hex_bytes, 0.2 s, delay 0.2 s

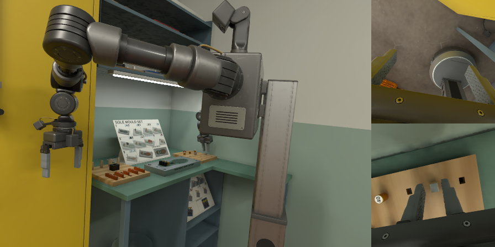R 185 348 1783, 20 94 28, 81 0 -59, 27. L -374 239 738, 0 100 0, 33 0 94, 110. Base. Camera 409, 1 9 100, 100 -8 0

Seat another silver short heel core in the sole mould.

7F280182F800800800C0F800800800800800800000800800800
